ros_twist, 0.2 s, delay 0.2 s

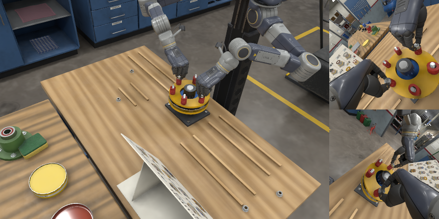R 468 137 157, -1 1 -100, -10 99 1, 3, tips 15 34 124, 16 59 125, 7 45 64, -10 42 57, -22 42 52. L 468 292 158, 1 0 -100, -96 29 -1, 3, tips 15 -34 124, 15 -59 127, 7 -45 63, -10 -42 56, -22 -41 51. Base. Camera 1129 872 896, -45 -56 -70, -80 59 4

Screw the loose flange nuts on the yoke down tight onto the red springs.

right_twist: {linear: {x: -0.002, y: 0.000, z: 0.000}, angular: {x: -0.03, y: -0.03, z: -0.46}}
right_gripper: {position: 0.000}
right_thumb: {thumb_x: 0.003, thumb_y: 0.005, thumb_z: 0.000}
right_index: {index_x: 0.000, index_y: 0.000, index_z: 0.000}
right_middle: {middle_x: 0.000, middle_y: 0.000, middle_z: 0.000}
right_ring: {ring_x: -0.005, ring_y: -0.001, ring_z: -0.004}
right_little: {little_x: 0.000, little_y: 0.000, little_z: 0.000}
left_twist: {linear: {x: 0.003, y: 0.003, z: -0.004}, angular: {x: -0.05, y: 0.01, z: -0.64}}
left_gripper: {position: 0.000}
left_thumb: {thumb_x: 0.000, thumb_y: 0.000, thumb_z: 0.000}
left_index: {index_x: 0.000, index_y: 0.000, index_z: 0.000}
left_middle: {middle_x: 0.000, middle_y: 0.000, middle_z: 0.000}
left_ring: {ring_x: 0.000, ring_y: 0.000, ring_z: 0.000}
left_little: {little_x: 0.000, little_y: 0.000, little_z: 0.000}
cmd_vel: {linear: {x: 0.000, y: 0.000}, angular: {z: 0.00}}
